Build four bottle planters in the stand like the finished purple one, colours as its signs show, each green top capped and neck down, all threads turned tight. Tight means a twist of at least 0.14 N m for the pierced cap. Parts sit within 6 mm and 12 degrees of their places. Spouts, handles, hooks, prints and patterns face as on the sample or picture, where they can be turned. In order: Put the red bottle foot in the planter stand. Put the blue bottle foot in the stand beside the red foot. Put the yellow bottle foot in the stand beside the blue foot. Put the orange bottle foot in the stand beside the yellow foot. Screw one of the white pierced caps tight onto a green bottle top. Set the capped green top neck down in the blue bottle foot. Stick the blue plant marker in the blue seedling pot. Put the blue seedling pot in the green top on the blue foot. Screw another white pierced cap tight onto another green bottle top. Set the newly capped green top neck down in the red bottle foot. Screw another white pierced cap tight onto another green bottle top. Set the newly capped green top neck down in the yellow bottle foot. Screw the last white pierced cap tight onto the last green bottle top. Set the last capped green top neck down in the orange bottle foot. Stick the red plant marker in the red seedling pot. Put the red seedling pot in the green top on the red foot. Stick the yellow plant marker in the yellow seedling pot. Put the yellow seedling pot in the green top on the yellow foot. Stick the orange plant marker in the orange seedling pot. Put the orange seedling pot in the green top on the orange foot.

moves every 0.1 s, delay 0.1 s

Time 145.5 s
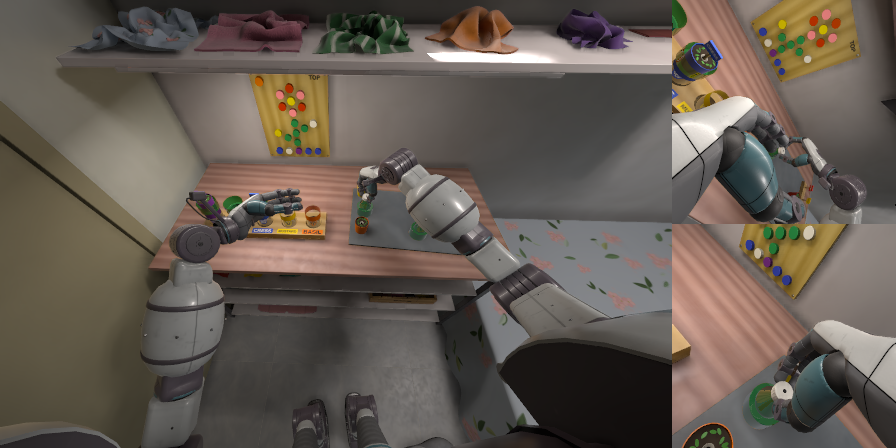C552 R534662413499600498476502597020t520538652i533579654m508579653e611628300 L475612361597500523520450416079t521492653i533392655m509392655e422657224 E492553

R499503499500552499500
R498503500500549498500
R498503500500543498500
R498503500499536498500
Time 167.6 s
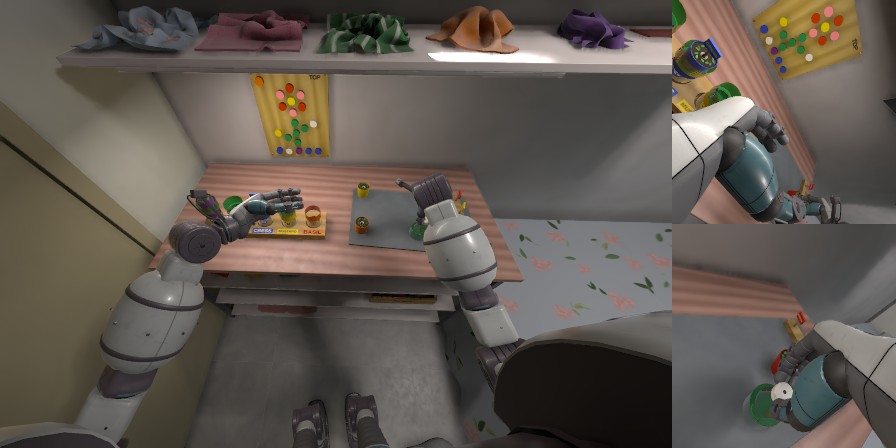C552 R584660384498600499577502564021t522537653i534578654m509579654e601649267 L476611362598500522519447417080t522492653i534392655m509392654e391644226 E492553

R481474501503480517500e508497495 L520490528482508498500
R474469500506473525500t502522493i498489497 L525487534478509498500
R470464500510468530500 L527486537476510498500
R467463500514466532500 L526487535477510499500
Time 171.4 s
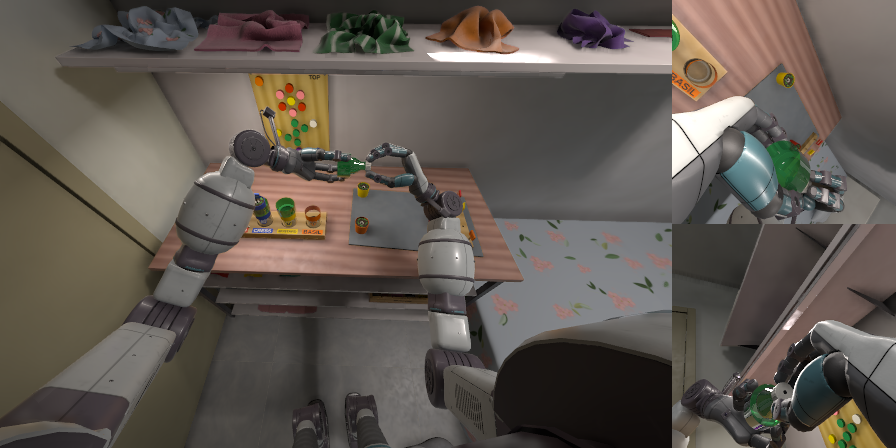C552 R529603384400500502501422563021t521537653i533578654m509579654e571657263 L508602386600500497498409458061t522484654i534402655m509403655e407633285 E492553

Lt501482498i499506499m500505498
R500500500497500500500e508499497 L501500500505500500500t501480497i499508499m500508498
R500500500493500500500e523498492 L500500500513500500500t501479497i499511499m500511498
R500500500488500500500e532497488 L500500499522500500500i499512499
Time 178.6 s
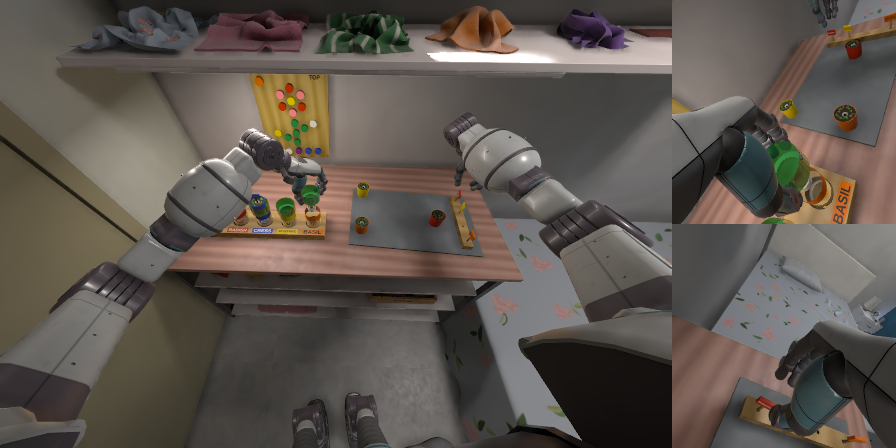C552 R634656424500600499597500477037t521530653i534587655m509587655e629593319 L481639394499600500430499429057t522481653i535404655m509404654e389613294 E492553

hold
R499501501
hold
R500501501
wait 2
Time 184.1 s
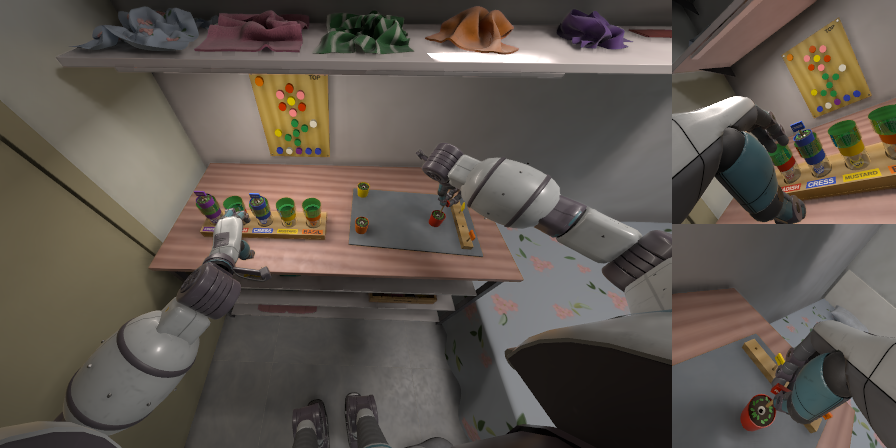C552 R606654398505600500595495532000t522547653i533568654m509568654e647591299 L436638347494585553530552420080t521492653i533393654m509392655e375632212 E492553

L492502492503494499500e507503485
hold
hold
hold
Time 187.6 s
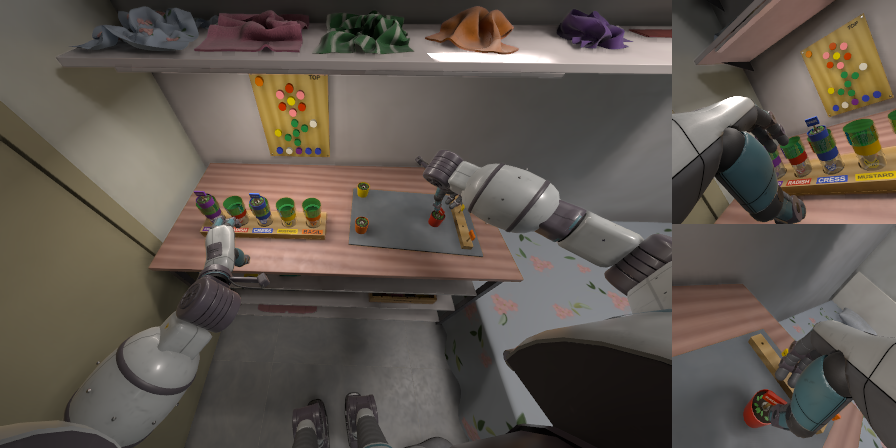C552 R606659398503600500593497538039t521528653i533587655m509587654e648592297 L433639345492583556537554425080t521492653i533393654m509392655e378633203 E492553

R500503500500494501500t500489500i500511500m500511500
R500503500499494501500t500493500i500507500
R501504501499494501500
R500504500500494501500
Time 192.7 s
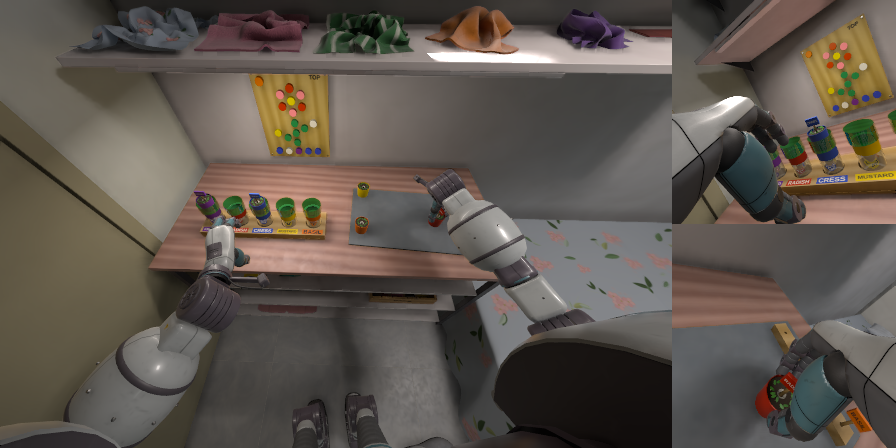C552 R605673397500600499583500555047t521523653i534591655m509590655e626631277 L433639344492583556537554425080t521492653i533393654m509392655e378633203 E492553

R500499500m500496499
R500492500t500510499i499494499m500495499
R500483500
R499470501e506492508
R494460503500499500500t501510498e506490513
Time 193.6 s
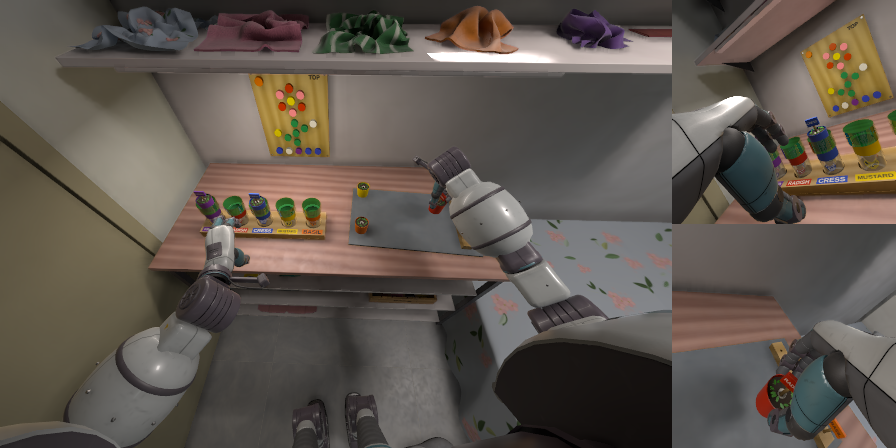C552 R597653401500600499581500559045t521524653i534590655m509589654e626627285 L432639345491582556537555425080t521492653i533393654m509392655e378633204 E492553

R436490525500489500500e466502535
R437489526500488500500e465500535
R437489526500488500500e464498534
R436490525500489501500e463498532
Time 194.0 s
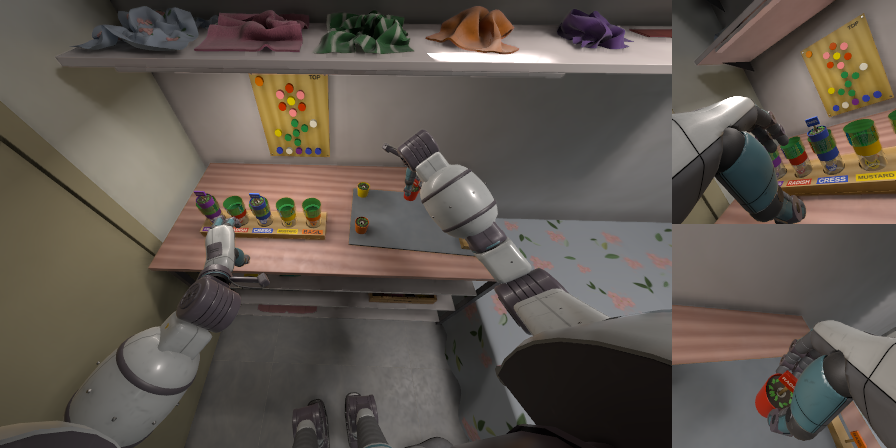C552 R573647411501600499571500571044t521525653i534590655m509588654e613627300 L433639345491583556537555425080t521492653i533393654m509392655e378633203 E492553

R436488526501489501500e462495532 L500499500
R436490525500488501500e462494530 L500500500
R437490525500488501500e461492529
R437489525501489501500e460490528
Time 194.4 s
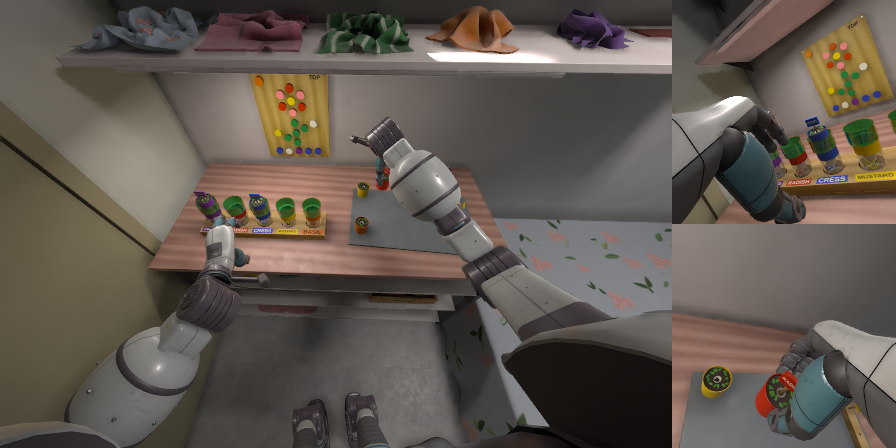C552 R546643421501600498558501581044t521525653i534590655m509588654e597625314 L433639344491583556537555425080t521492653i533393654m509392655e378633203 E492553

R437489525501489500500
R436489523501488500500
R435489517501488501500
R434489507501488501500
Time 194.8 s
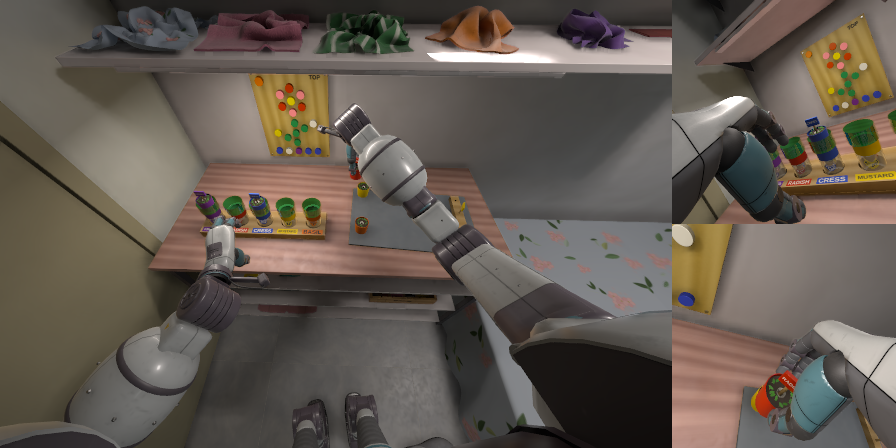C552 R520638431501600498544501590044t521525653i534590655m509588654e579620325 L433639344491583556537555425080t521492653i533393654m509392655e378633203 E492553

R434489494501488501500e467493511
R435489483500489501500e470496506
R437490476500489501500e471499503
R437490474500489500500e469500501
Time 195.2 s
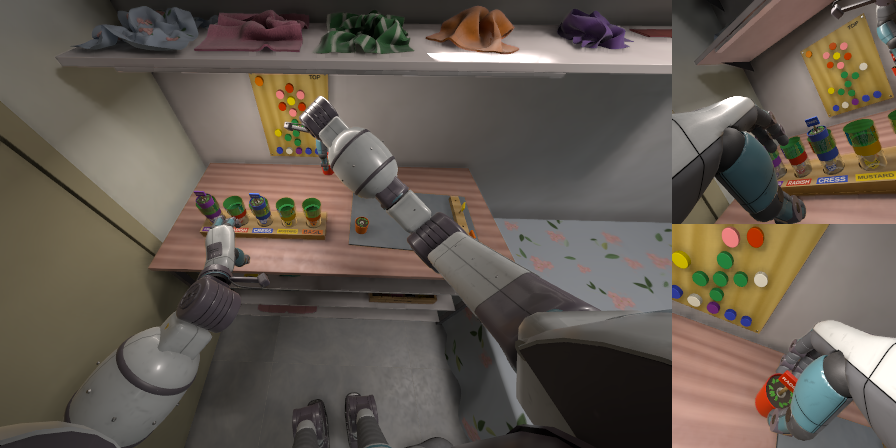C552 R493634430501600499529501596044t521525653i534590655m509588654e564617330 L433639344491583556537555425080t521492653i533393654m509392655e378633203 E492553

R437490474500489500500e468499501
R436489474500489501500e466497501
R437490474500489501500e466496501
R437490474500489500500e464494501
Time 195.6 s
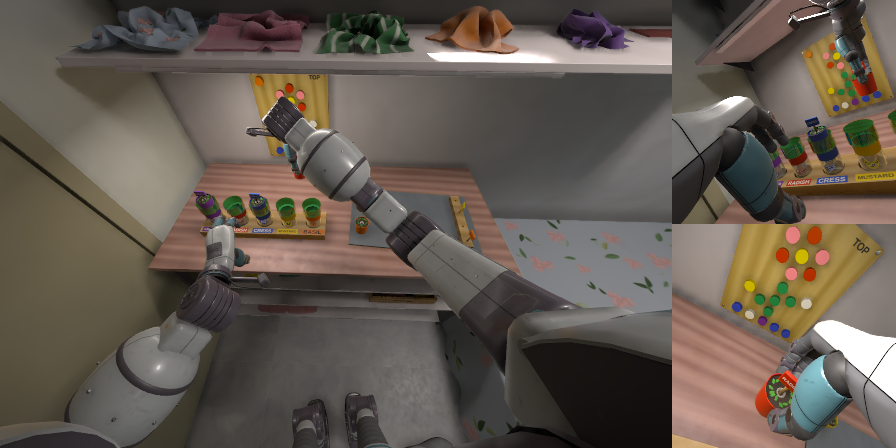C552 R467630420501600499513501599044t521525653i534590655m509588654e551616331 L433639344491583556537555425080t521492653i533393654m509392655e378633203 E492553

R437489474500489500500e463492500
R437489474500489501500e464489501
R437489474500489501500e474476512
R437490474500488501500t502509499i499493499e483462523
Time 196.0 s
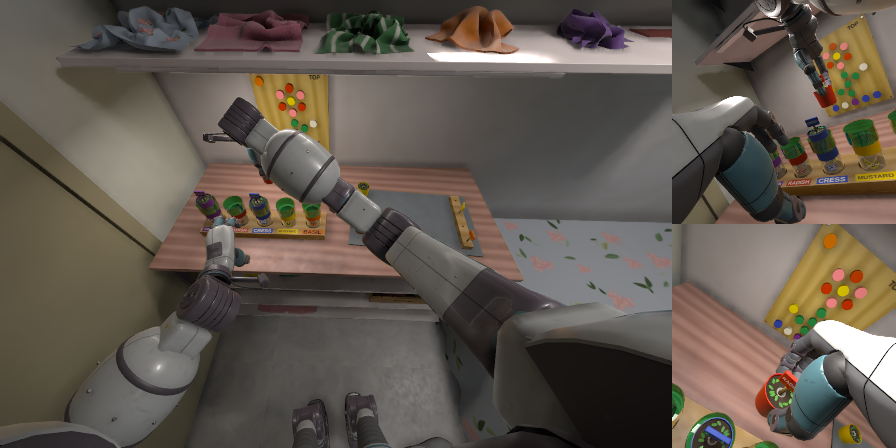C552 R441626409501600499498501600044t521525653i534590655m509588654e536613332 L433639345491583556537555425080t521492653i533393654m509392655e378633204 E492553

R438493475500488500500e485451527
R441499476499489501500e483450524
R455515481499492501500e488460518
R473531489499496501500e497473513
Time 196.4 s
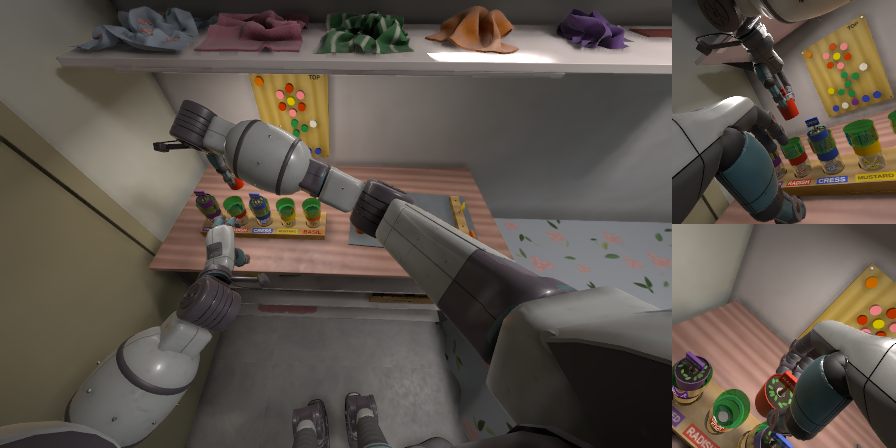C552 R415623398501600500481501598044t522524653i534590655m509588654e527595341 L433639345491583556537555425080t521492653i533393654m509392655e378633203 E492553

R490536496499498501500e504484509
R498527500e506489507
R502515502e506494504
hold
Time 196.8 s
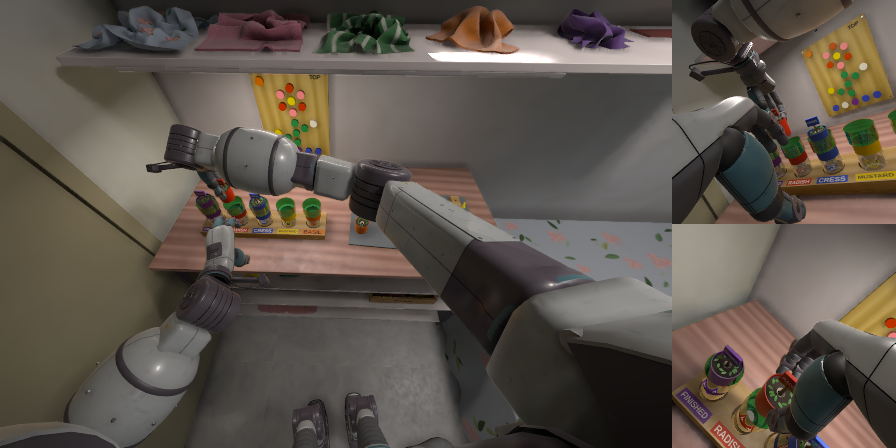C552 R408635395502600499477501597044t522524653i534590655m509588654e527586345 L433639344492583556537555425080t521492653i533393654m509392655e378633203 E492553

hold
hold
R501506499500500502500t501508499i499495499m500498499
R502511500501500503500t501506499m500499499
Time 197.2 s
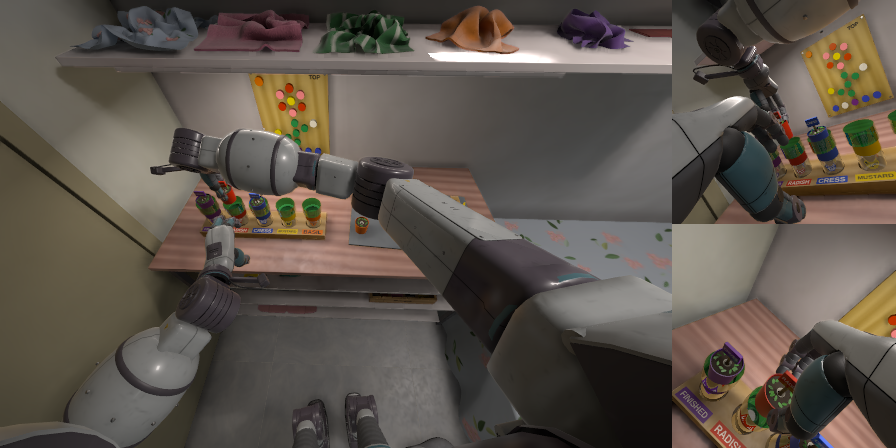C552 R408636395501600499477501597044t522524653i534590655m509588654e527586345 L433639344492583556537555425080t521492653i533393654m509392655e378633203 E492553

R503517500501500503500t500505500i500496500
R501518500t500504500i500497500m500500501
R500519500t500503500
R500518500
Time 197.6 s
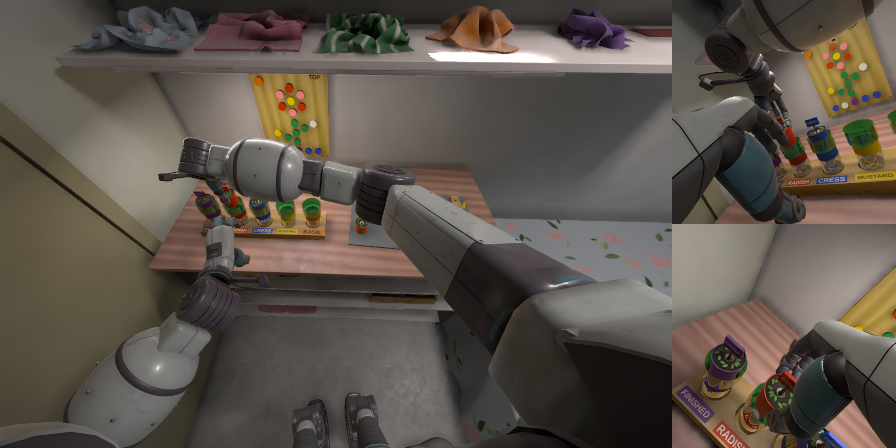C552 R409642395497600500477500597045t522524653i534590655m509588654e529590344 L433639344492583556537554425080t521492653i533393654m509392655e378633203 E492553

R500513500i500497499
R500510500t500502499m500500499
R500505500i500498499e500499500
Rt500502500
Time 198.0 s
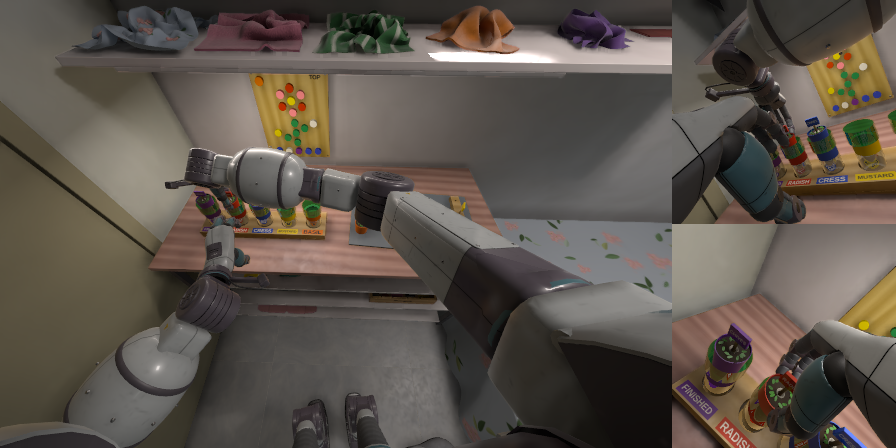C552 R409648395497600500477500597046t522523653i534590655m509589655e529593342 L433639344492583556537554425080t521492653i533393654m509392655e378633203 E492553

hold
hold
hold
Rt500501500i500499500
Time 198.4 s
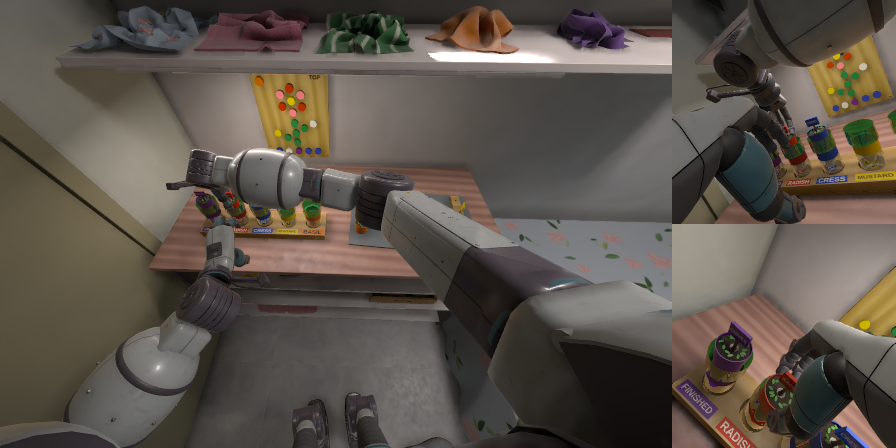C552 R409649395497600500477499597046t521523653i534590654m509589654e529592343 L433639344492583556537554425080t521492653i533393654m509392655e378633203 E492553

R500499500t500501500i500499500
Rt500499500i500501500m500501500
R500498500
R500498500t500498500i500501500m500502500
R500497500i500502500m500502500
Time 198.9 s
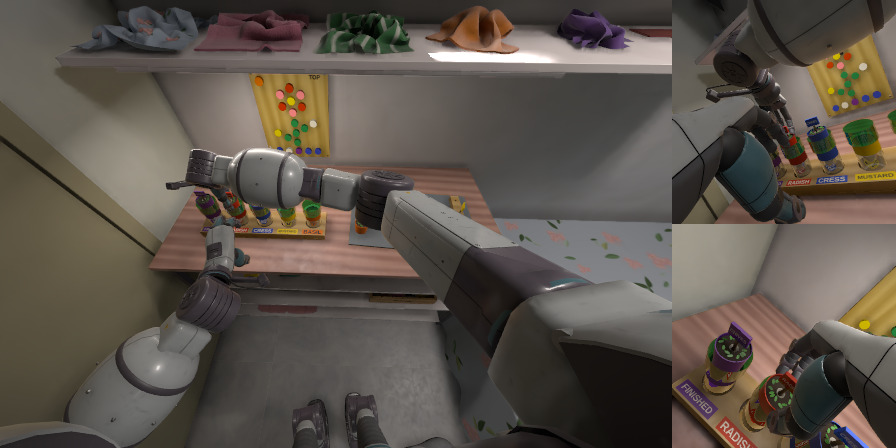C552 R409648395497600500477500597048t521522654i534592654m509590654e529592343 L433639344492583556537554425080t521492653i533393654m509392655e378633203 E492553

R501494500t500496500i500504500m500505500
R503488500500498500500t500494500i500507500m500509500
R511479499500493500500t500495500
R522471498500488499500i499504500
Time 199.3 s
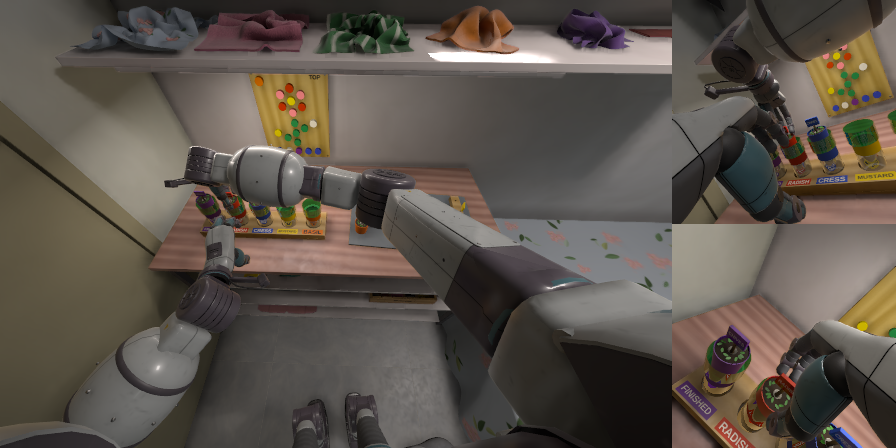C552 R409646395497600500476499597056t521518654i534595654m509595654e530591343 L433639344492583556537554425080t521492653i533393654m509392655e378633203 E492553

R536465498500480499500e551482516
R545465498499474498500
R547475498499474498500
R540490497499477499500
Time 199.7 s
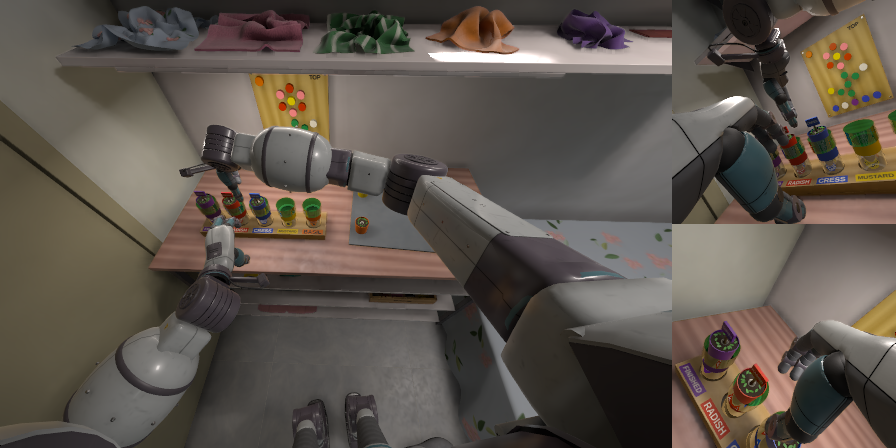C552 R422633394499600500452499588063t521516654i533599654m509600654e549585349 L433639345492583556537555425080t521492653i533393654m509392655e378633203 E492553

R524508498499486499500
R508516500
R499514499
R499506500499500500500
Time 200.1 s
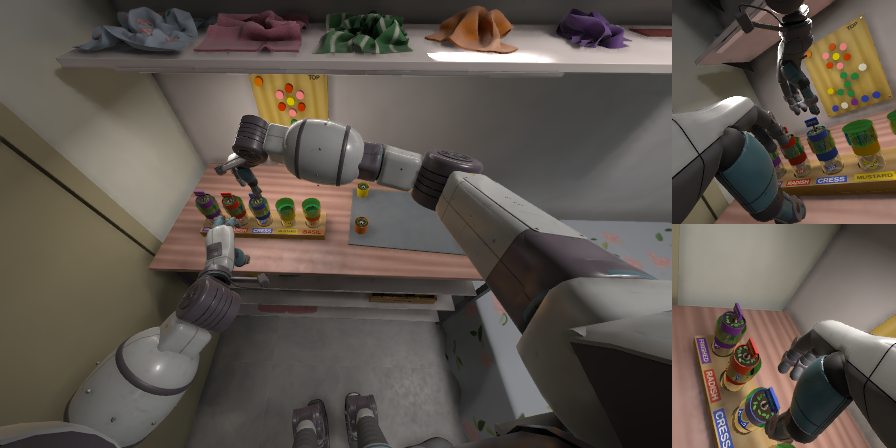C552 R432633393500600500435500576064t521516654i533599654m509600654e562585349 L433639344492583556537554425080t521492653i533393654m509392655e378633203 E492553

hold
hold
hold
hold
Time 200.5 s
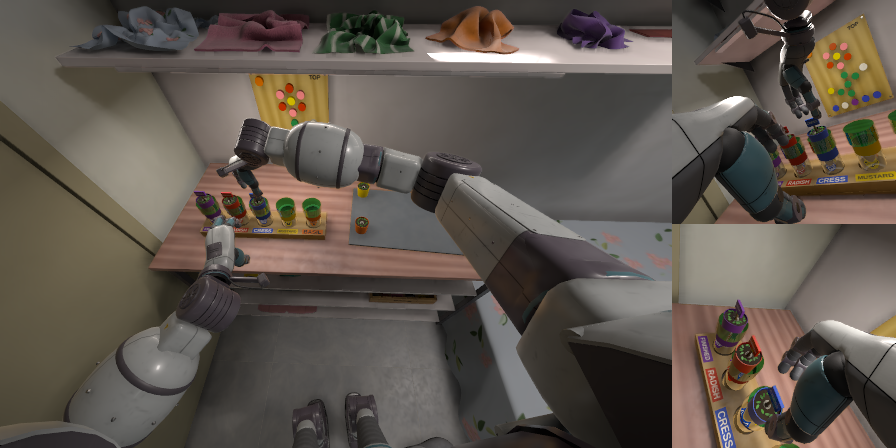C552 R433635393500600499435501576064t521516654i533599654m509600654e562586349 L433639344492583556537554425080t521492653i533393654m509392655e378633203 E492553

hold
R499500501
hold
hold
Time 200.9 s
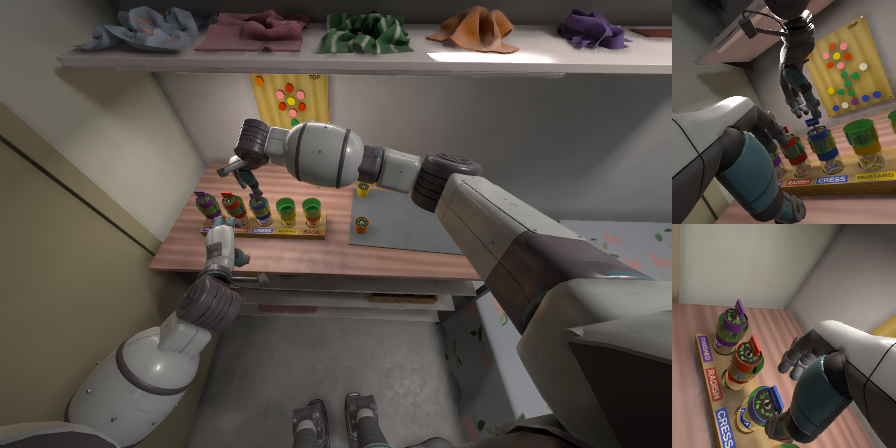C552 R433635394500600499435501576064t521516654i533599654m509600654e562586349 L433639344492583556537554425080t521492653i533393654m509392655e378633203 E492553

hold
hold
Re498511496
Re495526489
Re491536484
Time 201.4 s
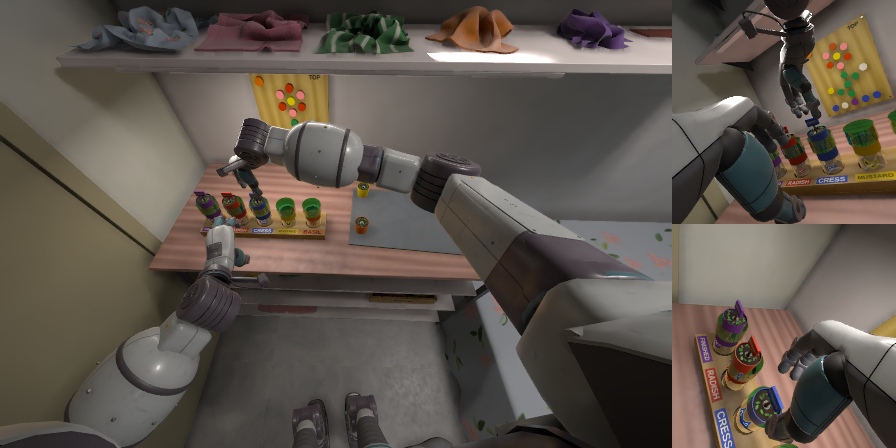C552 R432634394500600499435501576064t521516654i533599654m509600654e562587349 L433639344492583556537554425080t521492653i533393654m509392655e378633203 E492553

Re489536482
Re487535481
Re485534480
Re483532479
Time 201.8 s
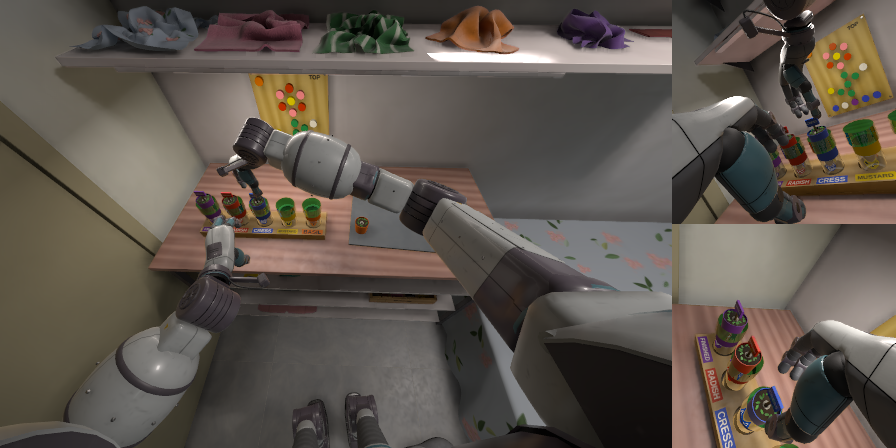C552 R432634394500600499435501576064t521516654i533599654m509600654e558601342 L433639344492583556537554425080t521492653i533393654m509392655e378633203 E492553

Re481530478
Re479529477
Re478528477
Re478525478
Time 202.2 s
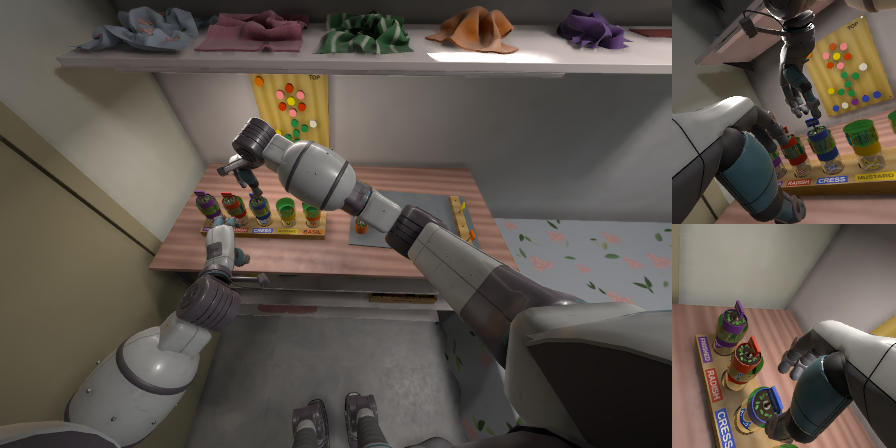C552 R432635394500600498435501576064t521516654i533599654m509600654e550614333 L433639345492583556537554425080t521492653i533393654m509392655e378633204 E492553

hold
Re493505494
hold
hold
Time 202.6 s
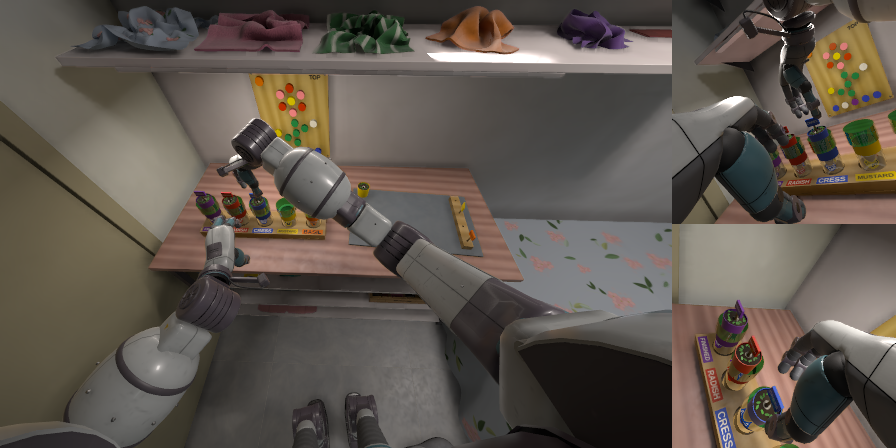C552 R433635394500600499435501576064t521516654i533599654m509600654e545621327 L433639345492583556537555425080t521492653i533393654m509392655e378633204 E492553

hold
R500506500
R500512500
R501519499
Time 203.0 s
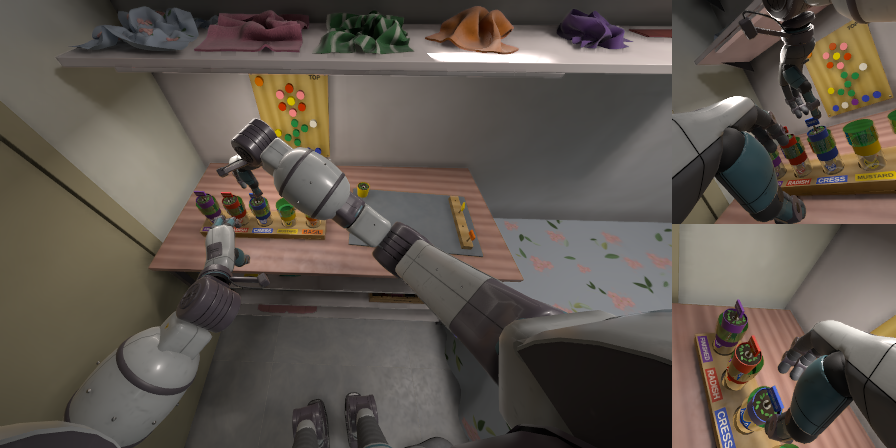C552 R432635394500600499435501576064t521516654i533599654m509600654e544621326 L433639345492583556537555425080t521492653i533393654m509392655e378633204 E492553

R501520500
R501521500
R500520500
R499516500
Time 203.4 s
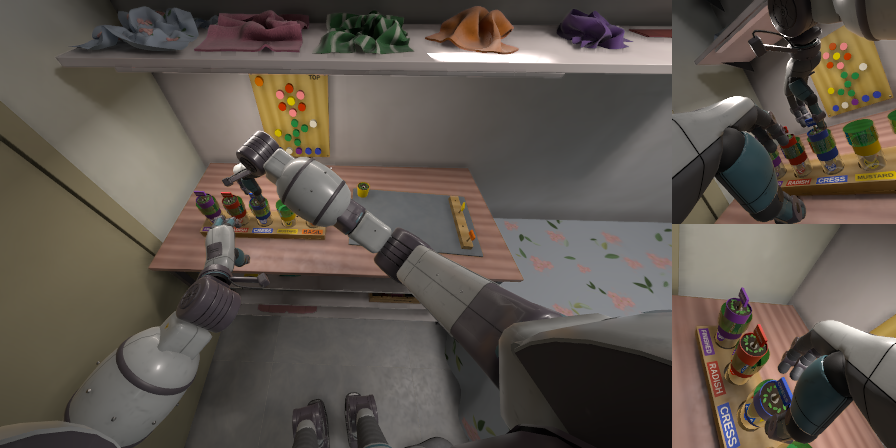C552 R433644394500600499435501576064t521516654i533599654m509600654e545624324 L433639345492583556537554425080t521492653i533393654m509392655e378633203 E492553

R500512500
R500506500
hold
hold
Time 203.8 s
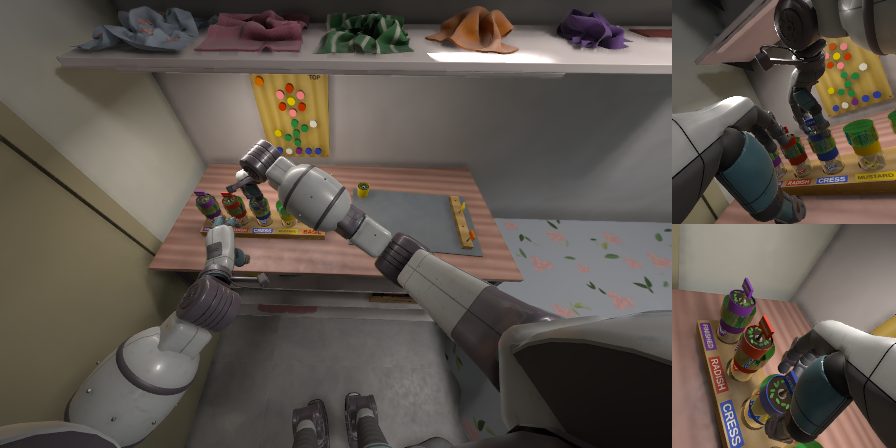C552 R433649394500600499435501576064t521516654i533599654m509600654e546626322 L433639345492583556537554425080t521492653i533393654m509392655e378633203 E492553

Rt500503499i500498500m500499500
Rt500506499i500495500m500495500
Rt500506500
Ri500495500m500495500
Rt500504500i500495500m500495500
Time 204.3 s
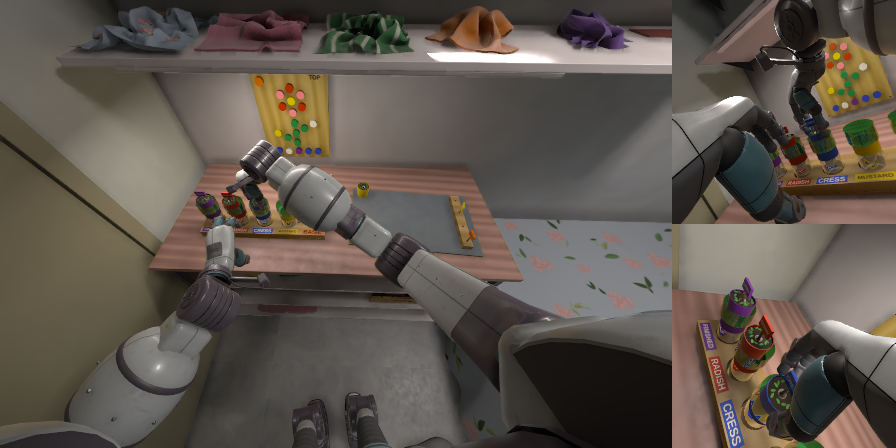C552 R433649394500600499435501576054t521521653i533595655m509595654e546626322 L433639345492583556537554425080t521492653i533393654m509392655e378633203 E492553

Rt500504500i500495500
Rt500504500i500495500m500496500
Rt500499500i500501500m500496500
Ri500501500m500495500
Rt500504500i500498500m499500500
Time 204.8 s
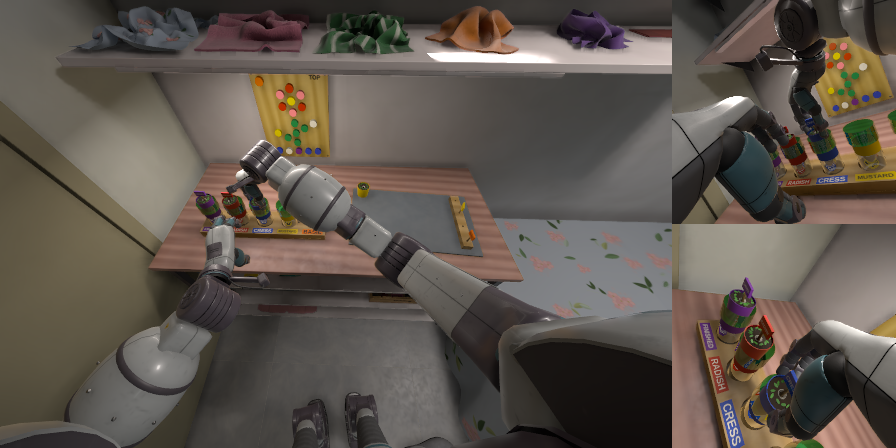C552 R433649394500600499435501576048t521522653i534591655m509590654e546626322 L433639345492583556537554425080t521492653i533393654m509392655e378633203 E492553

Rt501509499i500496500m500500499
Rt501513498i500494499m500499499
Rt501510498m500497499
R500499500i499494499m500495499
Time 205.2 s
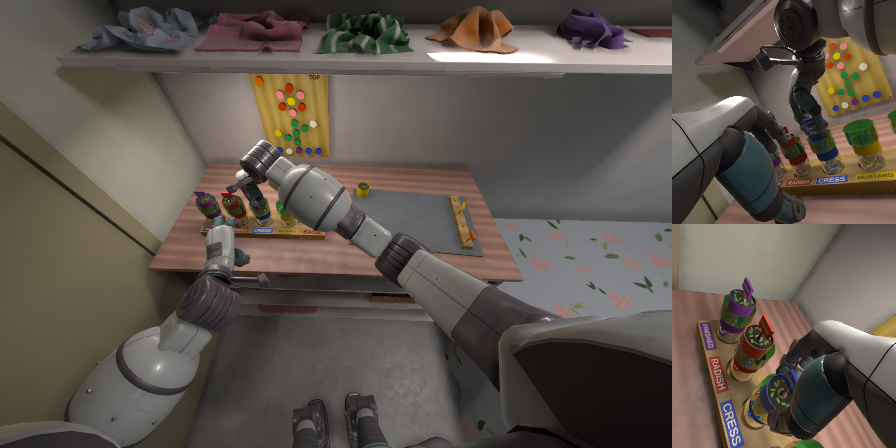C552 R433649394500600499435501576046t521525653i534591655m509591654e546626322 L433639345492583556537554425080t521492653i533393654m509392655e378633203 E492553

hold
R500499502500499500500
R499500503500498500500t500510499
R499500503
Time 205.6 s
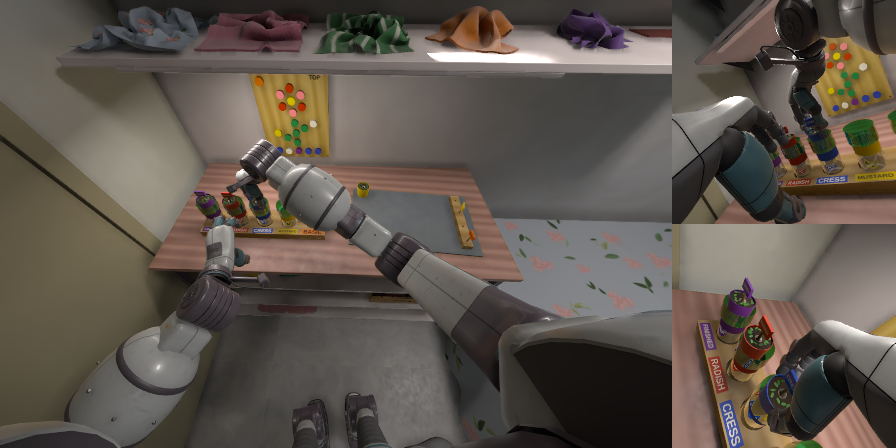C552 R433648394500600499434501575046t521524653i534590655m509590654e546626322 L433639345492583556537554425080t521492653i533393654m509392655e378633204 E492553

hold
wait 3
R500500500t501508499m500497499
R500501501t501506499i500496499
Rt501505500m500498500
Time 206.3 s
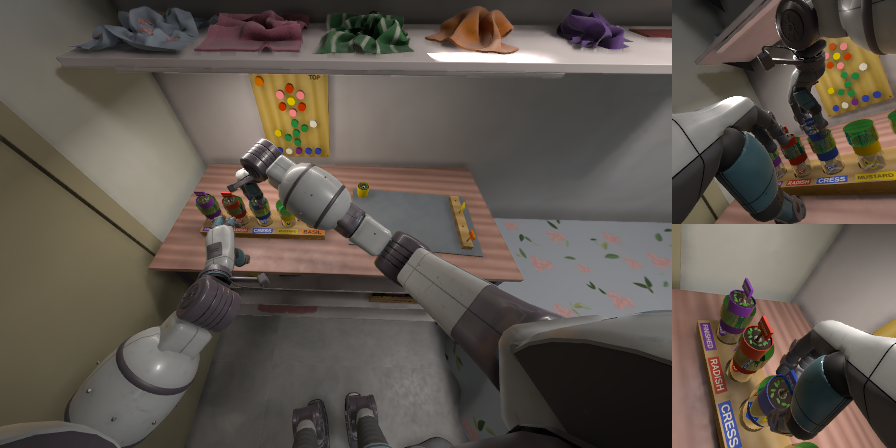C552 R432649395500600499433501575046t521524653i534590655m509590654e546625323 L433639345492583556537554425080t521492653i533393654m509392655e378633203 E492553

R500501500t501504500i500497500m500499500
Rt500503500
Ri499498500
hold
Rt500503499
Rt500502500i500499500m500499500
Rt500501500m500499500
R500500500t500500501i500501500m500501500
R500499500t500499500
R500498500i500501500m500502500
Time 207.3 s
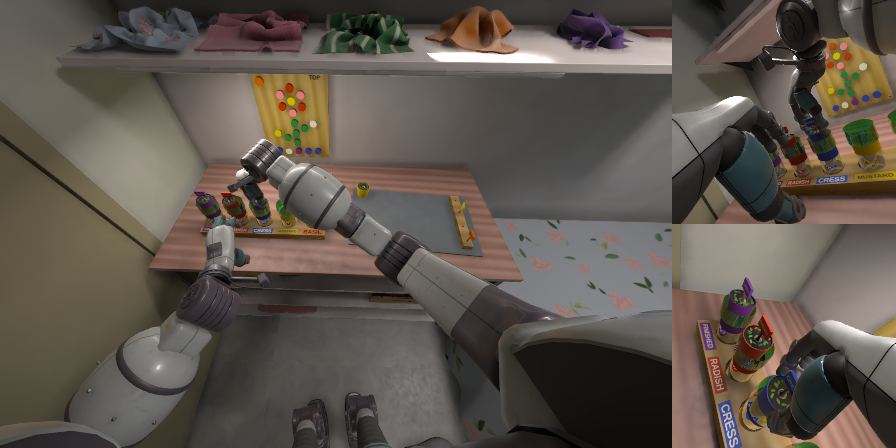C552 R432649395500600499433501575048t521522654i534591655m509591654e546625323 L433639345492583556537554425080t521492653i533393654m509392655e378633203 E492553

Rt500499500i500501500
R500497500t500497500i500503500m500503500
R500493500t500494500i500507500m500506500
R502487500i500507500m500507500
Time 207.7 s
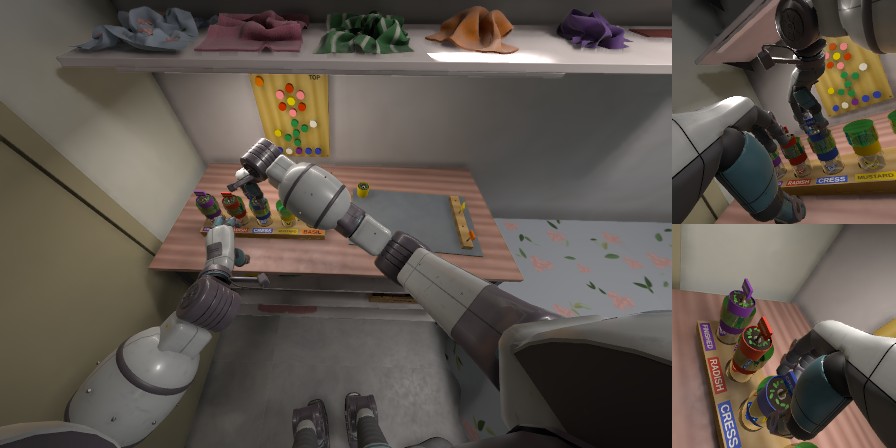C552 R433648395500600499433501575053t521520654i534593655m509593654e546625323 L433639345492583556537554425080t521492653i533393654m509392655e378633203 E492553

R512481501500499500500
R526479502500498500500t501499500
R545486504500497500500m500501500
R560497504499496500500
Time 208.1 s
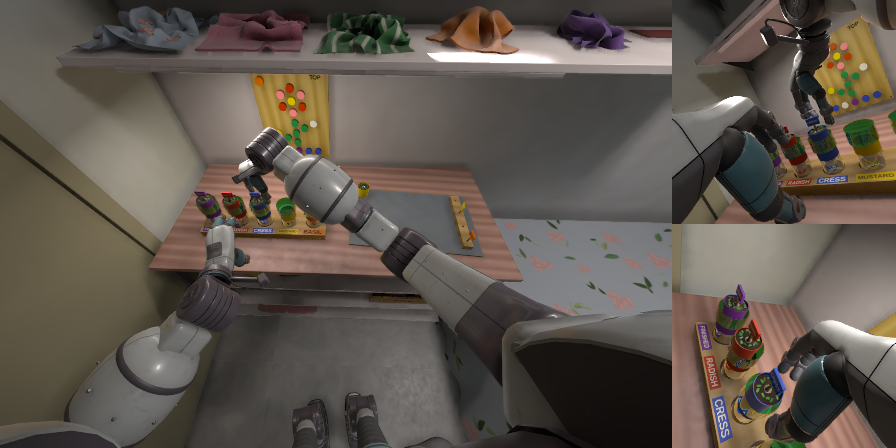C552 R440640395500600500432500573063t521516654i534599655m509599654e550624324 L433639345492583556537554425080t521492653i533393654m509392655e378633203 E492553

R568505504499496500500
R568506504499496500500e559503491
R567506504500496500500e559500490
R567507504499496500500
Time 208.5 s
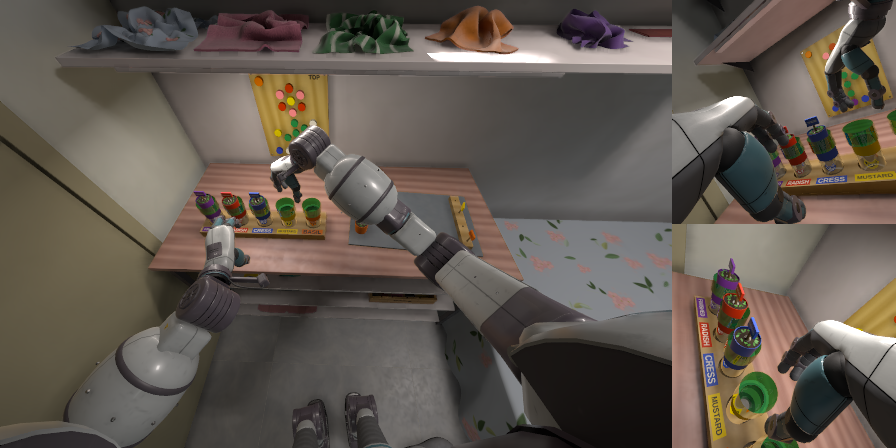C552 R466641397500600500428500569063t521516654i534599655m509600654e571626322 L433639344492583556537554425080t521492653i533393654m509392655e378633203 E492553

R567507504499496500500
R567506504499496500500
R567506504499495499500
R568507505499495499500
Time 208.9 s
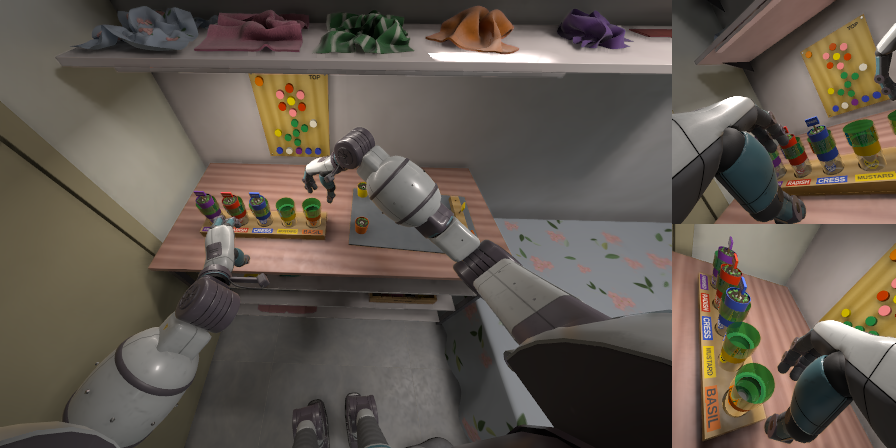C552 R493644398500600500424500565063t521516654i534599655m509600654e594625315 L433639344492583556537554425080t521492653i533393654m509392655e378633203 E492553

R567507504500496500500
R567506504500496500500
R567506504499496500500
R567506505499496500500
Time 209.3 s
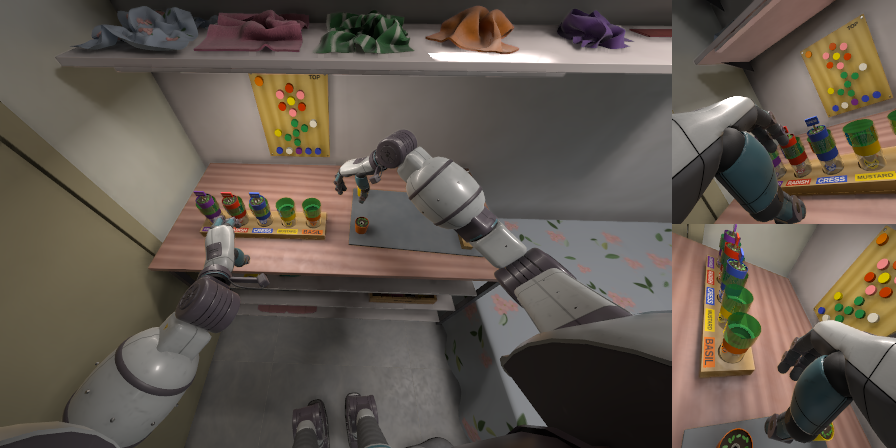C552 R521646400500600500420500560063t521516654i534599655m509600654e615620307 L433639344492583556537554425080t521492653i533393654m509392655e378633203 E492553

R566507504499496500500
R566507504500496499500
R567506504500496499500
R567506503499496500500
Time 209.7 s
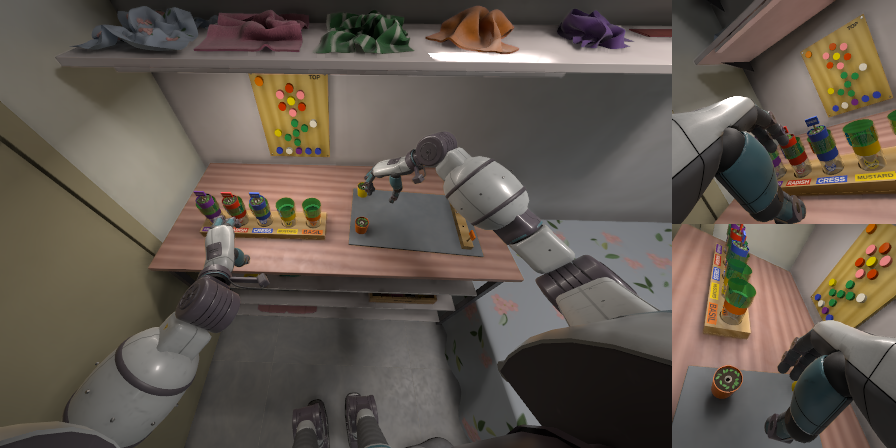C552 R548648401500600500416500555063t521516654i534599655m509600654e631614299 L433639344492583556537554425080t521492653i533393654m509392655e378633203 E492553

R567506504499496500500
R567507504500496500500
R566506504500496499500
R566506504500496499500
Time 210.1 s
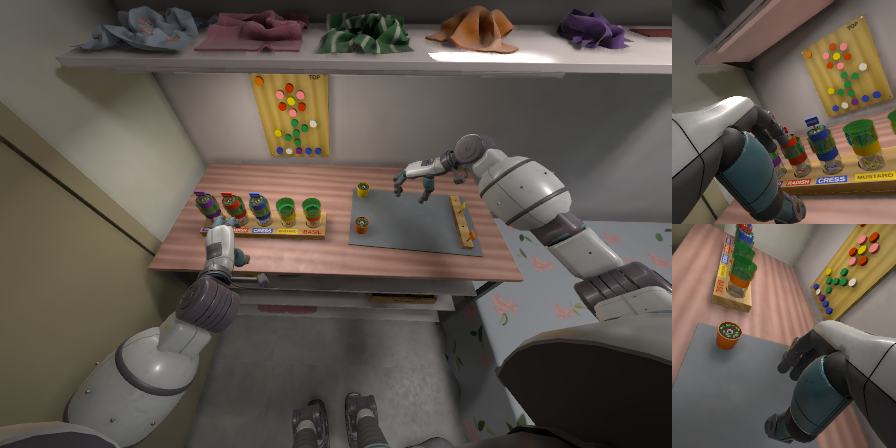C552 R576651403499600500413500550063t521516654i534599655m509600654e642607292 L433639344492583556537554425080t521492653i533393654m509392655e378633203 E492553

R566506504500496499500
R567507504499496500500
R567506504499496500500
R565506504500496499500
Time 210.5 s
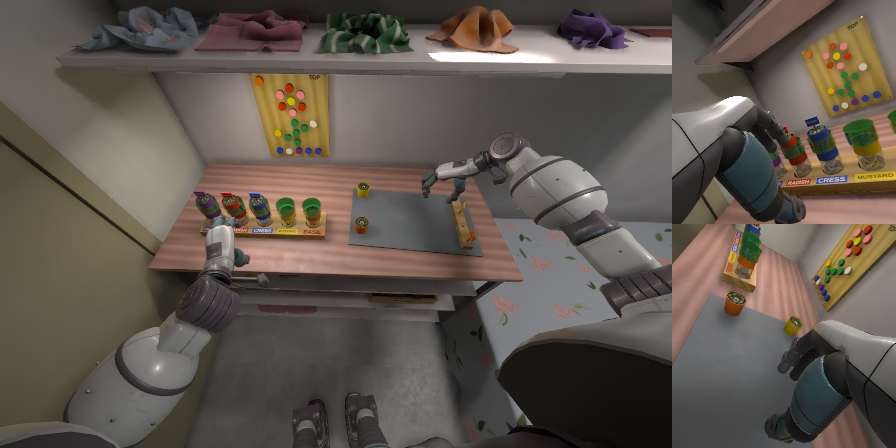C552 R603653405499600499410500544063t521516654i534599655m509600654e648601288 L433639344492583556537554425080t521492653i533393654m509392655e378633203 E492553

R559506504500496499500
R551504503500497499500
R539503503500498499500
R528502502500498499500
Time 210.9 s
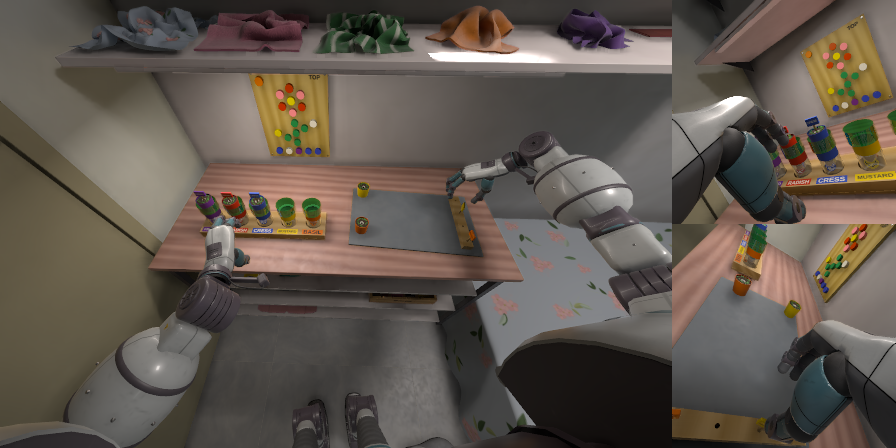C552 R626655406499600500408499540063t521516654i534599655m509600654e649598289 L433639344492583556537554425080t521492653i533393654m509392655e378633203 E492553

R514502501
hold
hold
hold
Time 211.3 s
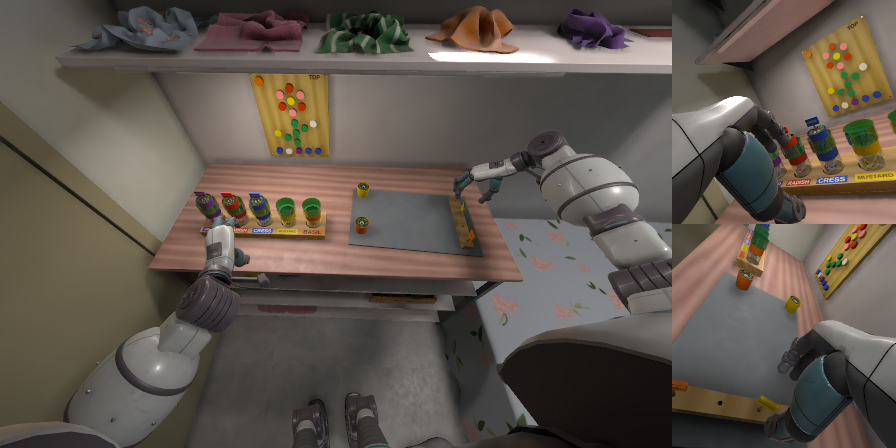C552 R632656407499600500408499538063t521516654i534599655m509600654e649597291 L433639344492583556537554425080t521492653i533393654m509392655e378633203 E492553

R499506500t500502500i500498500m500498500
R499513500t500506500i500495500m500495500
R499519500499499499500t500509500i500491500m500491500
R500520501t500511500i500489500m500490500
